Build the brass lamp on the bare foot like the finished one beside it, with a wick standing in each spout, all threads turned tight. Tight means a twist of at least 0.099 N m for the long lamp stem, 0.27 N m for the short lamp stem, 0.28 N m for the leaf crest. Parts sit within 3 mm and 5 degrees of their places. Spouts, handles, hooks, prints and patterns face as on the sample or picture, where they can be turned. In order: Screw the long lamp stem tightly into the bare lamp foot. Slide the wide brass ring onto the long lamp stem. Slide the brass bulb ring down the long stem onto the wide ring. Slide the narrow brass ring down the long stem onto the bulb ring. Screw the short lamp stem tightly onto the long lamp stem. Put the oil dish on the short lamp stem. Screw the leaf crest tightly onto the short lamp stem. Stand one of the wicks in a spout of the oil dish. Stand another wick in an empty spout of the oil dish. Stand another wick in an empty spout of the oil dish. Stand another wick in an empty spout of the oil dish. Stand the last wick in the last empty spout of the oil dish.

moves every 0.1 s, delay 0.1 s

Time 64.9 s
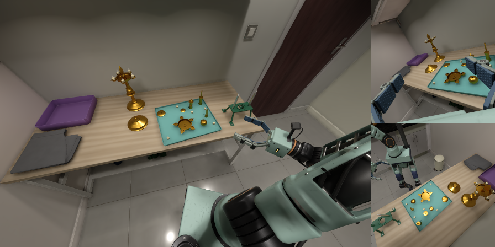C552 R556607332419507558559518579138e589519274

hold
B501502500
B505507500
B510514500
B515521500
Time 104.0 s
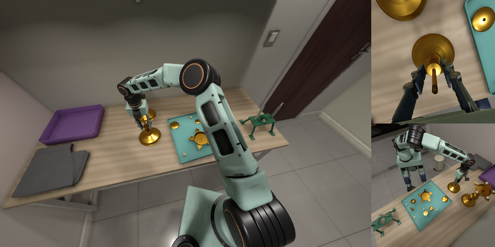C552 R435650362501600500599499517039e507549325

hold
hold
R500500500500501500461
hold
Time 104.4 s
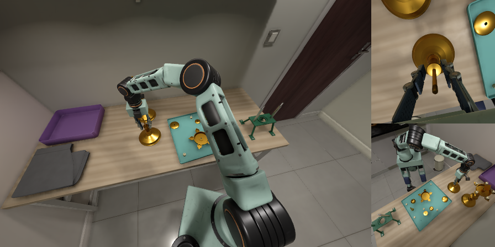C552 R435650362501600500598499520039e507549325

hold
hold
hold
hold
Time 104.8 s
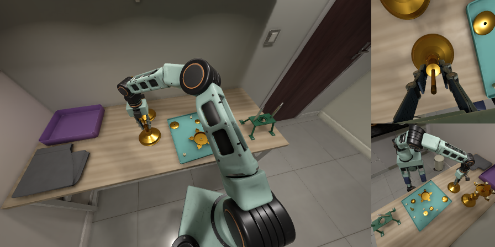C552 R435650362501600500598499519030e507549325

hold
hold
R499500500500513500500
R499500500500527500500
R499500500500540500500
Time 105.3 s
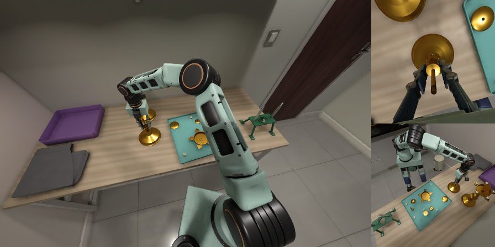C552 R435650362501600499600499500030e506548324

R499500499501549500500e494494495
R499500499501554500500
R499500499501553500500
R499500500501546500500
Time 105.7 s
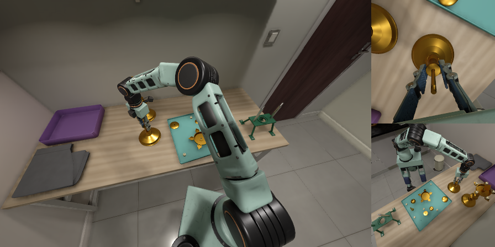C552 R435651362501600499573499431030e503546322

R499501500501538500500
R500501500501528500500
R500501500501522500500
R500502500501516500500
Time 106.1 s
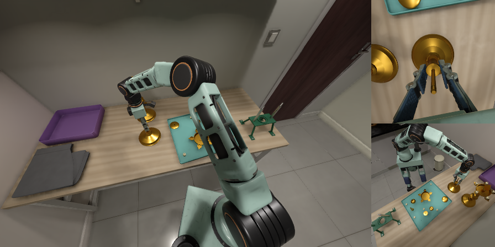C552 R435651362501600499535499406030e501544319

R500502500501513500500
R499502500501509500500
R500502500501507500500
hold
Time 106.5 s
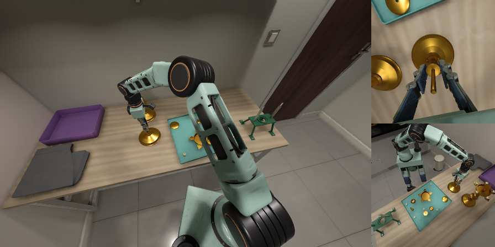C552 R435651362501600499521499402030e500543319

hold
R500502500501504500500
R500502500501507500500
R500502500501506500500
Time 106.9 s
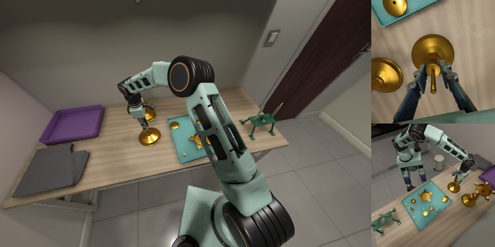C552 R435651362501600499515499401030e500543318

R500502501501504500500
hold
hold
R500503501501504500500
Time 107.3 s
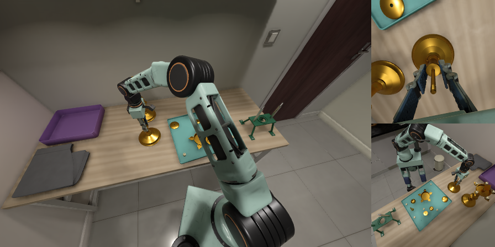C552 R434651362501600499512499401030e500543318

R500504501501507500500
R501504501501507499500
R501504500500505499500
R501504500500503500500
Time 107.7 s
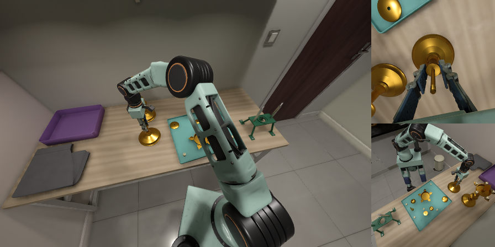C552 R434651362501600499505499400030e499543318

hold
hold
R500500500500500500500
hold
hold
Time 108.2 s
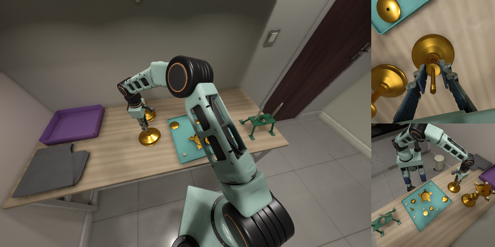C552 R434650362501600499504499400030e499542317

hold
R500500500500500500516
hold
hold
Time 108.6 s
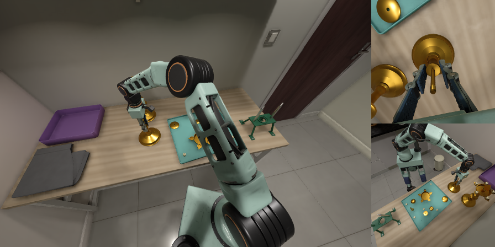C552 R434650362500600499504499400042e499542317

hold
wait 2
R500498500
R501494501500501499500
R504484502500500499500
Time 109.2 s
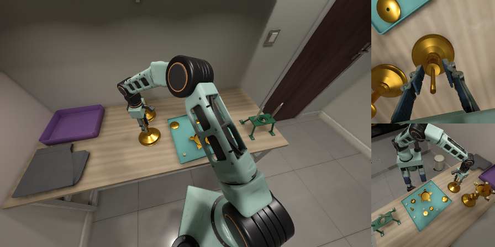C552 R435650362501600499504499400046e499542317

R508475505500498498500
R521473511501495496500
R533477518501491493529
R542487523501489491500
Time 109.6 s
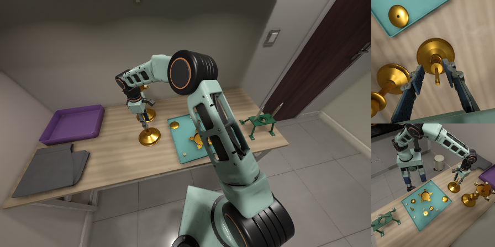C552 R441640366505600501509500400046e503537316

R544498525501488490500
R545510525502487490500
R542520524503486490500
R538529521503486490500
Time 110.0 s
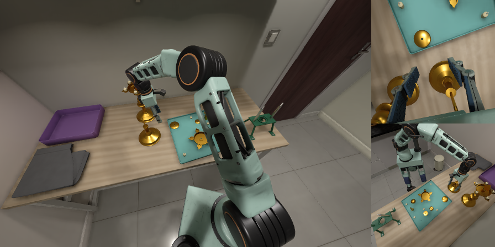C552 R460641377519598506527500404075e507538318

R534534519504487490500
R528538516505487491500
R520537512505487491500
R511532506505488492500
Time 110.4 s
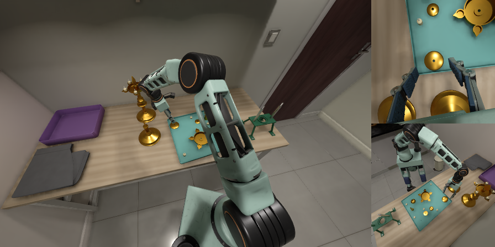C552 R474656384530594516546500411075e505544321

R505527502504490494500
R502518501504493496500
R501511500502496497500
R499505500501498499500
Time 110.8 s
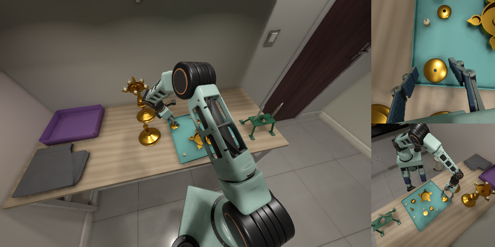C552 R476666386535590526558501418075e501548321

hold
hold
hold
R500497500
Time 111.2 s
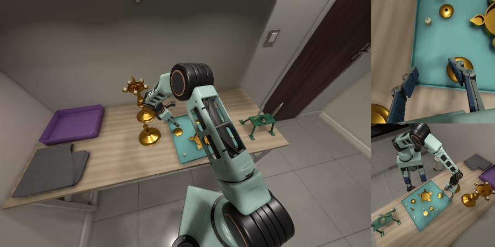C552 R476667386535590526558501419075e500548321

R500494500
R500488500
R501484498501500499505
R503482492503499497500
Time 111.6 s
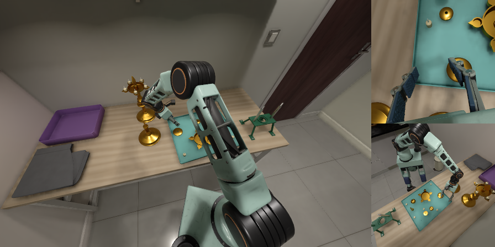C552 R476662386536589527558501419076e501545320

R505484484505497494500
R507493477507496491500
R507503474508495488500
R507509476509494487500
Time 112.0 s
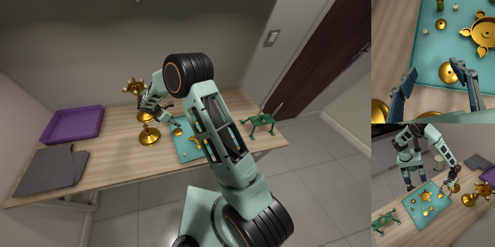C552 R479659377544581538563502423080e495539312

R507512479510495488500e473508487
R505513485509495489500
R503513492508496491500
R501510496506497493500
